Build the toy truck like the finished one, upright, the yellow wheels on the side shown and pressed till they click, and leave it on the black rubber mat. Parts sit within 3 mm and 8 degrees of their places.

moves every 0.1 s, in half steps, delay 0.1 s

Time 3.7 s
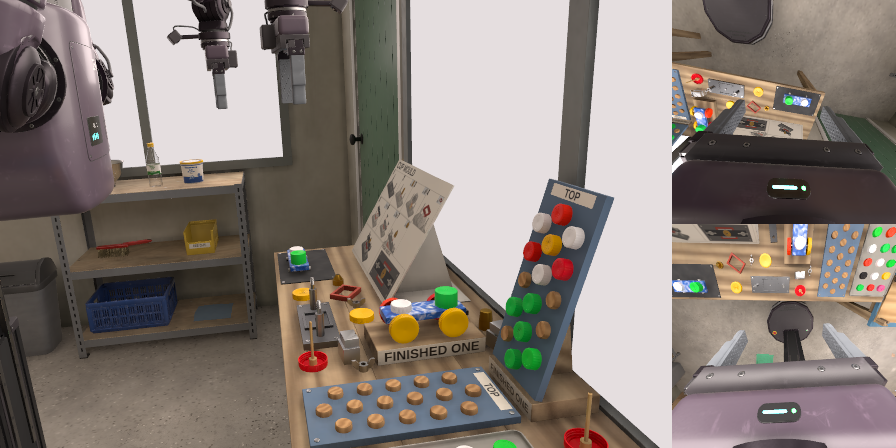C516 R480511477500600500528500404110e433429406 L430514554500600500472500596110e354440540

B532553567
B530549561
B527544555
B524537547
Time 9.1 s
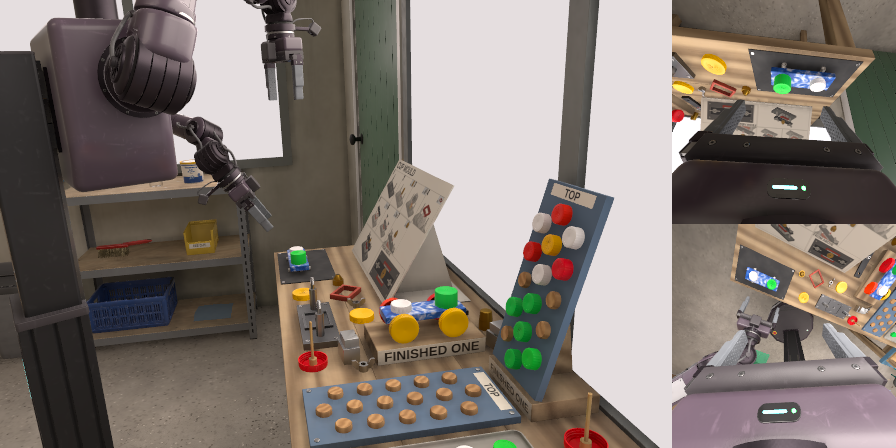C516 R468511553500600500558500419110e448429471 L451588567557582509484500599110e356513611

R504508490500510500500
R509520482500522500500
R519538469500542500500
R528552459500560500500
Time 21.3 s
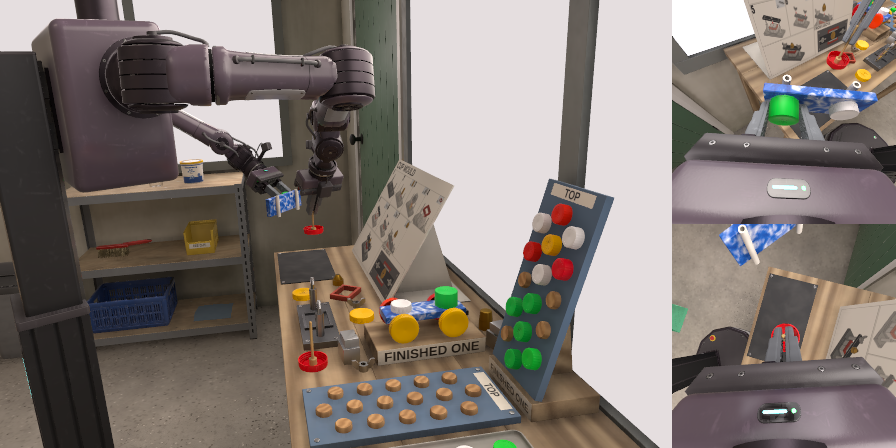C516 R478586575474586545587501549003e501503471 L459586620570557457448500414041e354500612

R500590510e477552533
R502576498e481544521
R502560494e485536515
R502540494e489522512
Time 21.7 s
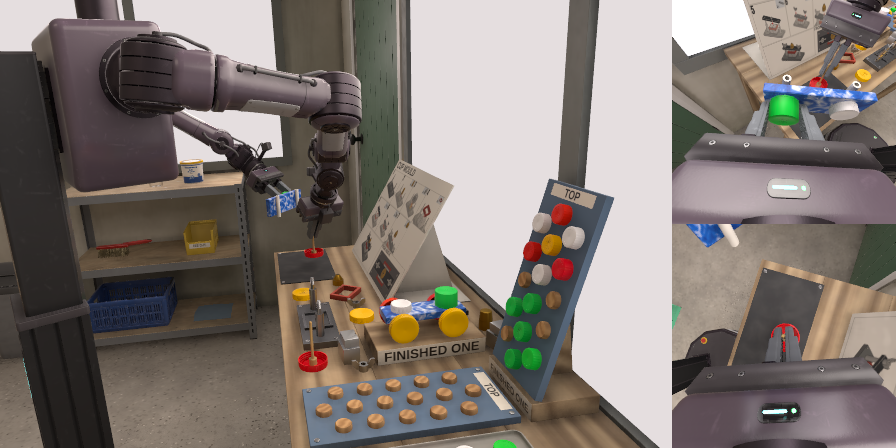C516 R477604580473585545586500551003e496513479 L459586620570557457448500414041e354501612

R500526494500500500520
R500510496
hold
hold
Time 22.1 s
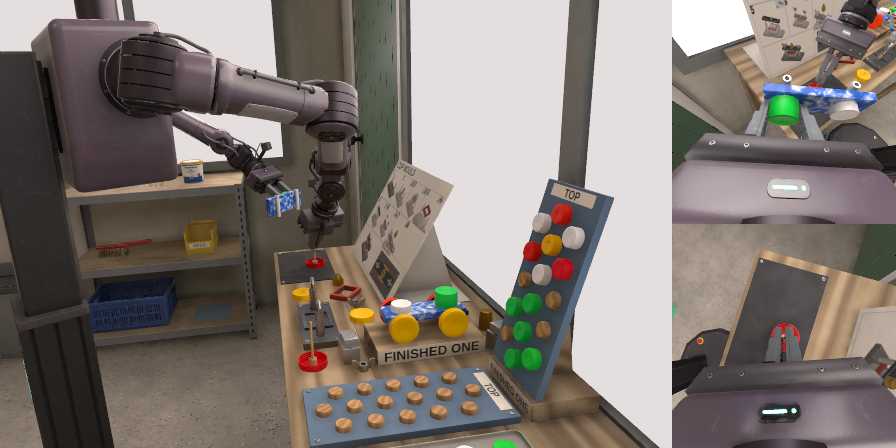C516 R477610580473585546586500551004e495516480 L459585620570557457448500414041e354501612

hold
hold
hold
hold
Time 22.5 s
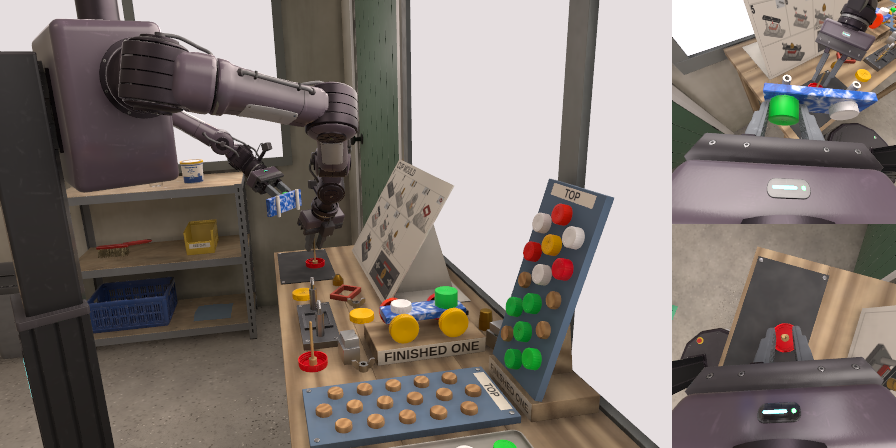C516 R477611580473585545586500551023e495516480 L460586620570557457448499414041e354501612

hold
hold
hold
hold
R500498496 L500496494
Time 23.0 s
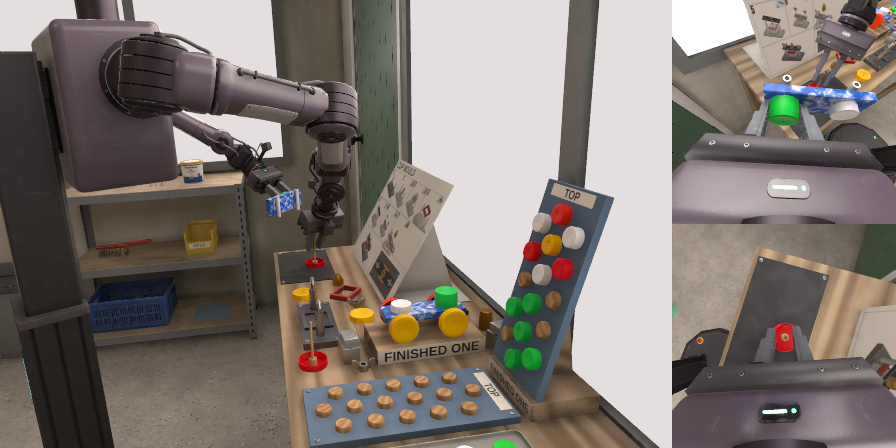C516 R477610580473585545586500551023e495516480 L459586620570557457448500414041e354501612

R502500494
L502496494
R500498494 L500496496
hold
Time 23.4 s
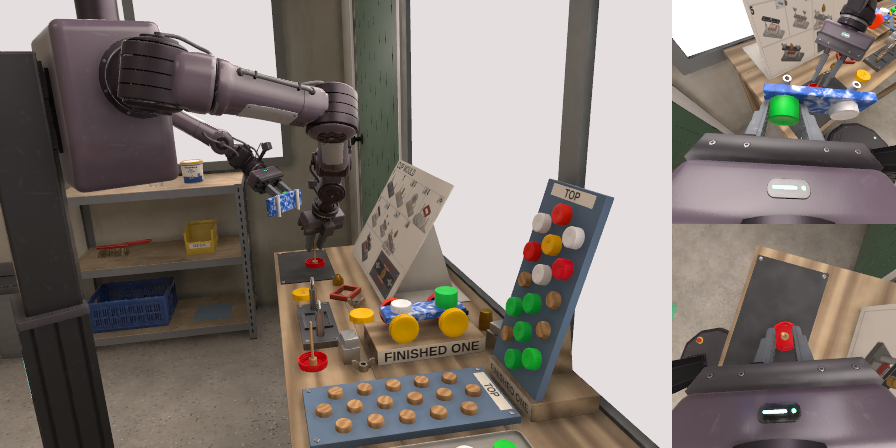C516 R477611579473585545586500551023e495516480 L460585619570557457448500414041e354501612

hold
R500484496500500498500
R500464496498498498500
R500432492496496496500
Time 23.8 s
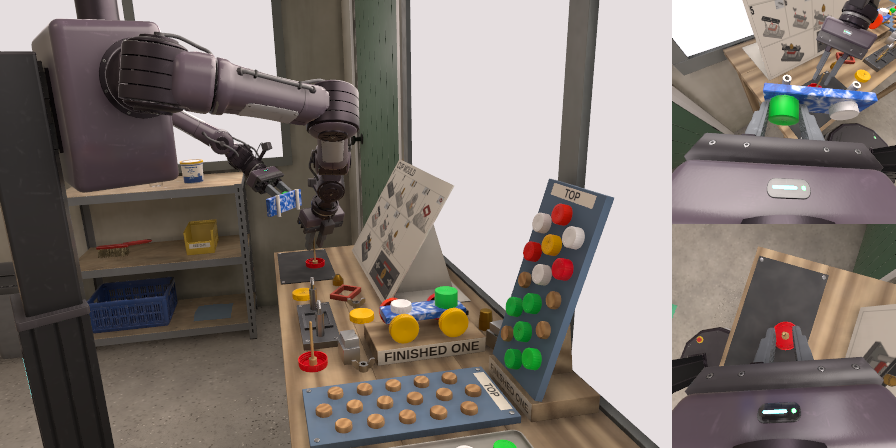C516 R477608579474585545586500551023e495515479 L460585619570557457448500414041e354501612

R499412482496494494504
R502424442494492492500
R504454400492490494500e529454431
R507478376494490494500e531466417
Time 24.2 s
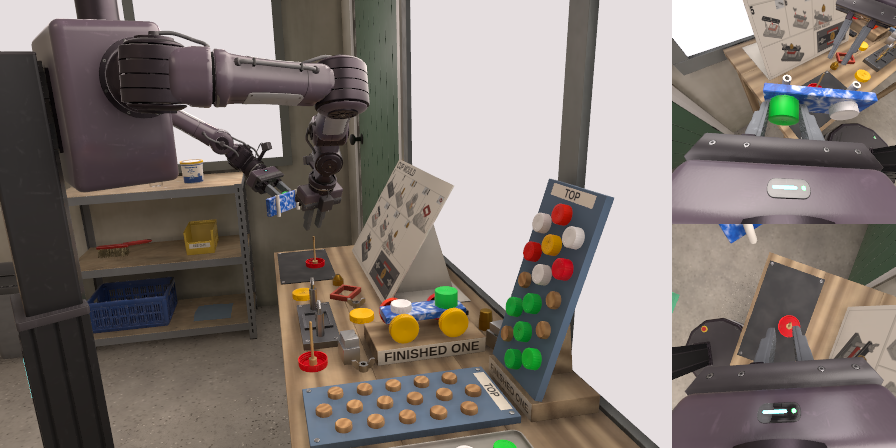C516 R478593571476588540583498555027e500505474 L459586620570557457448499414041e354501612

R506494368494490494500e524478409
R506502366492492494500e516482407
R507502370494492494500e508482404
R505502370494490494500
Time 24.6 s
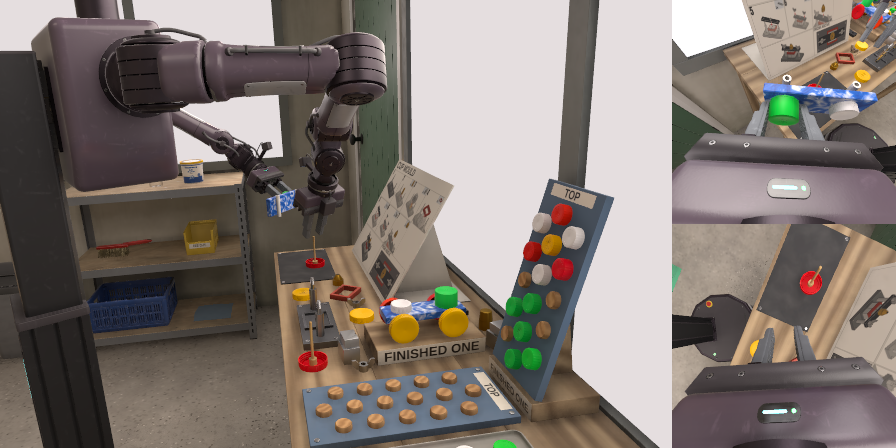C516 R480591543478591534580497561027e505499453 L460585619570557457448500414041e354500612

R505500370492490494500
R506502368492492494500
R506502368492492494500
R506500368492490496500e468490395
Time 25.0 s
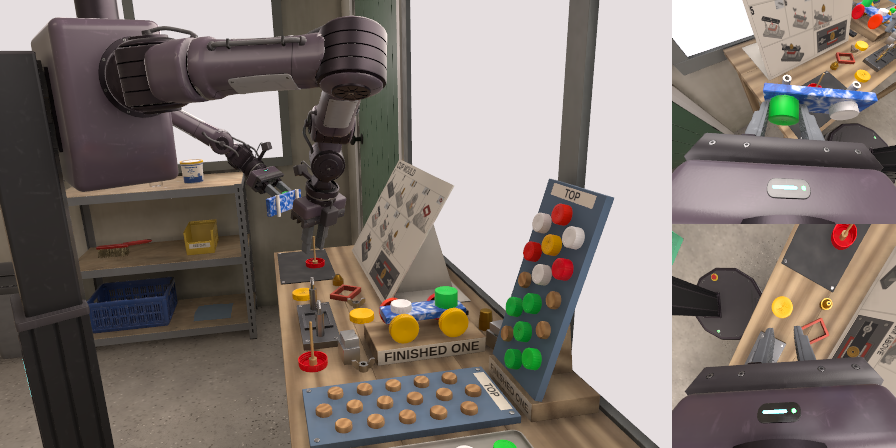C516 R481592514480594528575496566027e504496430 L460585619570557457448500414041e354501612

R507500370492490496500e458494398
R507502370492492494500e446502394
R507502370492492494500e434510397
R506502368492490496500
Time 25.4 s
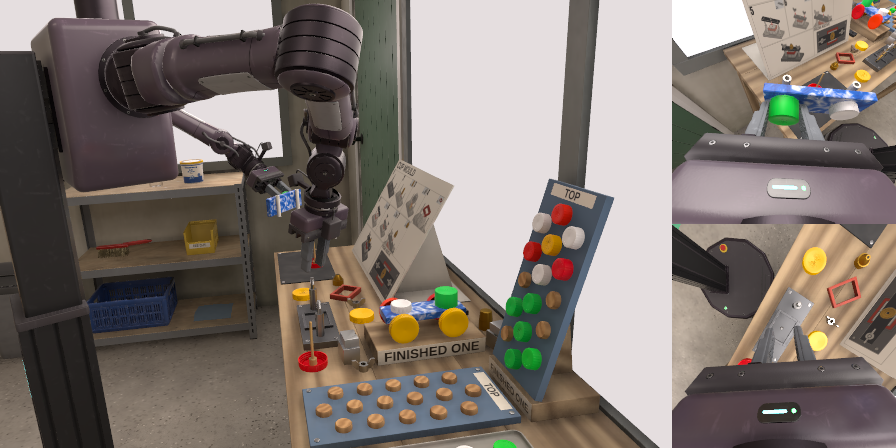C516 R482592486482596522571497571027e493496405 L460585619570557457448500414041e354501612

R507502370492490496500
R505502380494492496500
R507500392494494496500
R505500418494494496500
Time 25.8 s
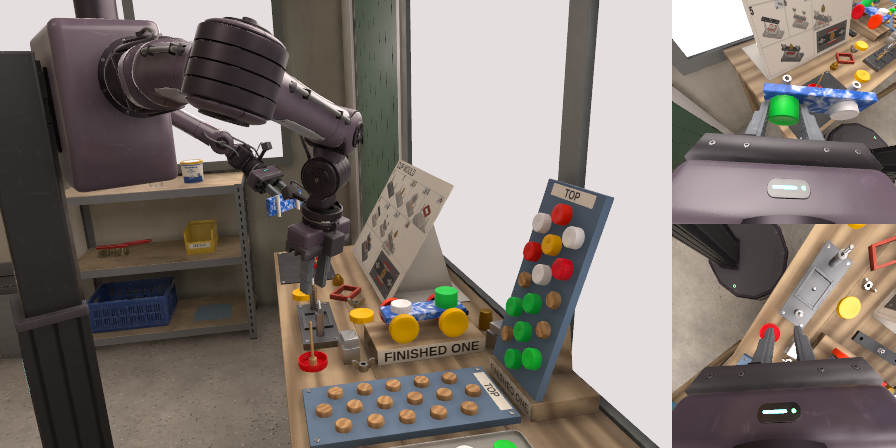C516 R483592462483597517566498575027e473501384 L460585619570557457448500414041e354501612

R504500450
R503500476496498498500
hold
hold
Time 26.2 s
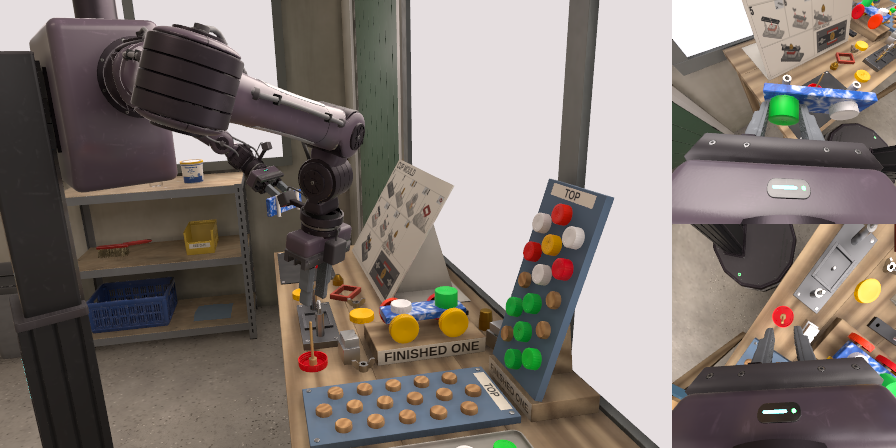C516 R484592450484598514564500577027e462502378 L460585619570557457448500414041e354501612

hold
R496510496500500500494
R496526494
R494546494
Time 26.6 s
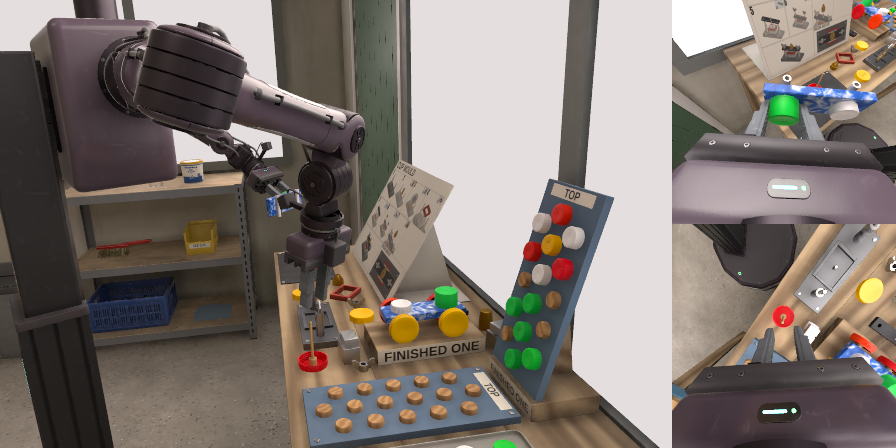C516 R484594449484598513564500577027e463502379 L460585619570557457448500414041e354501612

R492562496
R492562500
R492552502
R494536502
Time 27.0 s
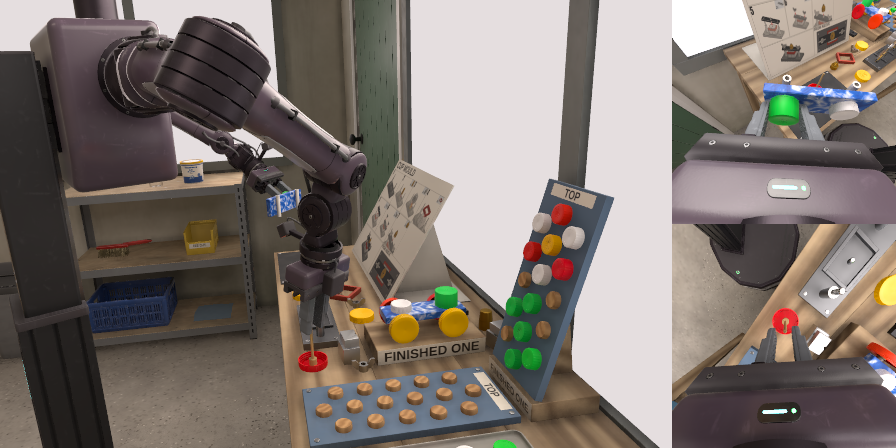C516 R483607449484598513564500577021e468501381 L460585619570557457448500414041e354501612

R496524502
R496512500
hold
hold
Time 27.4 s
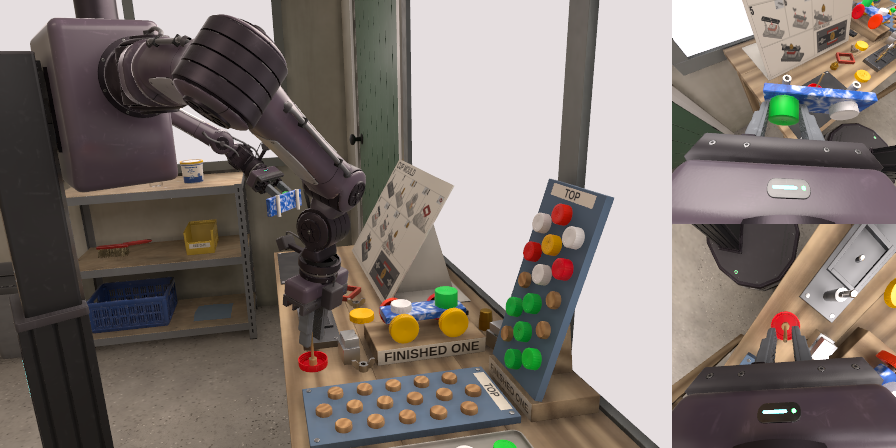C516 R482612450484598513564500577021e471501383 L460585619570557457448500414041e354501612

R498498498500500500478
hold
hold
hold
hold
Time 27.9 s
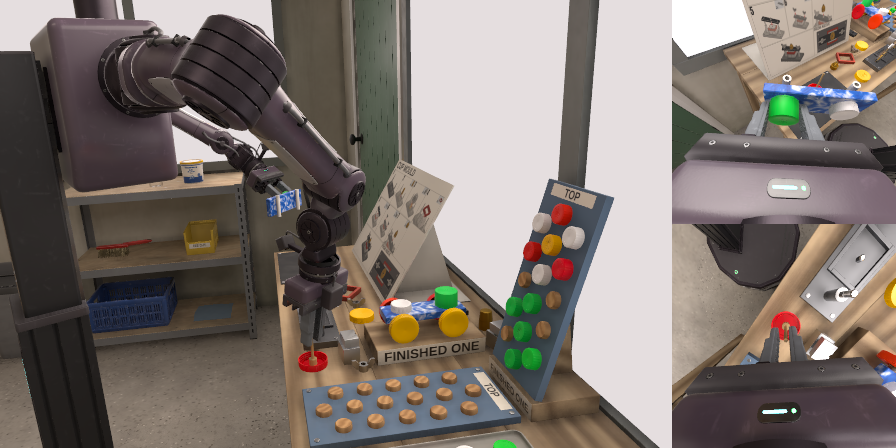C516 R482611450484598513564500577006e471501383 L460585619570557457448500414041e354501612

hold
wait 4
R500500502
hold
R498500500
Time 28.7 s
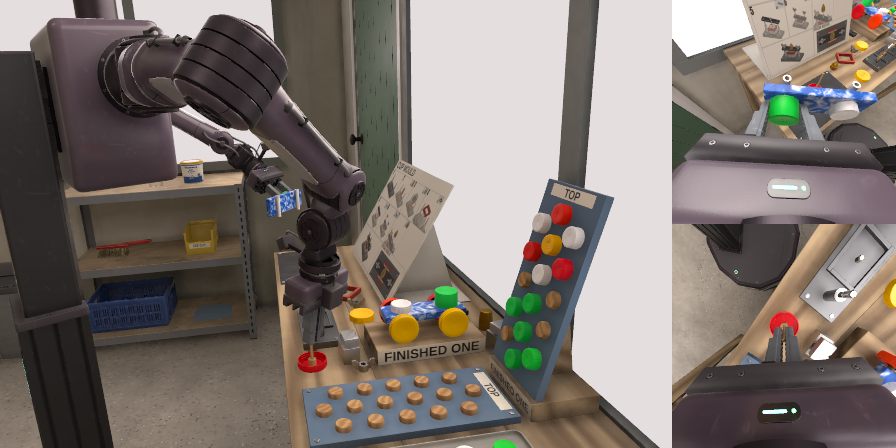C516 R482611450484598513564500577004e472501384 L460585619570557457448500414041e354501612

hold
hold
R500486496
R502466494
R504434494
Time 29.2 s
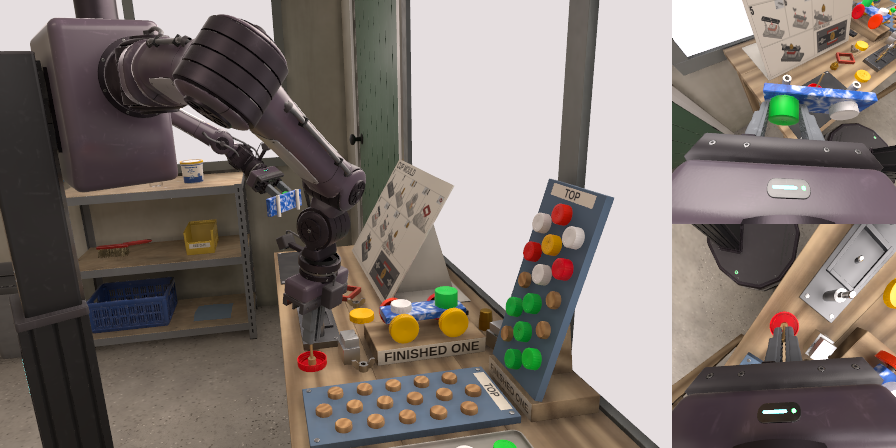C516 R482610450484598513564500577004e471501383 L460585619570557457448500414041e354501612

R504408496
R500392508500498500500
R495392528
R489426567500498502500
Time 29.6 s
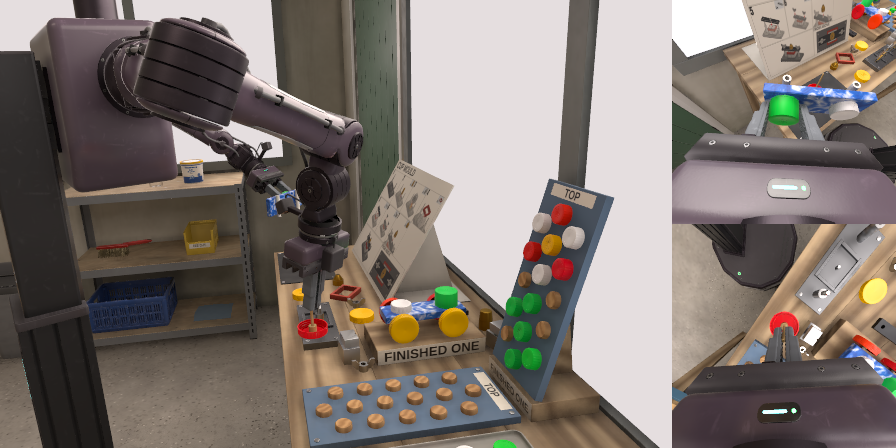C516 R483592450485598513563499577004e462501378 L460585619570557457448500414041e354501612

R484462603
R481486621
R479498625500498500500
R477502623e605476624
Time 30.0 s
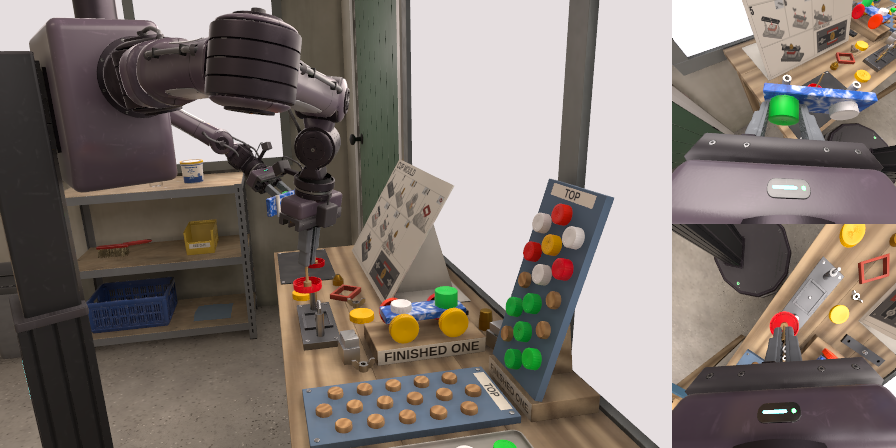C516 R481582470484598513563500578004e480498390 L460585619570557457448500414041e354501612

R477500623502498500500e588480634
R479498623e570486637
R477500621502498500500e552494638
R479502621e536494639
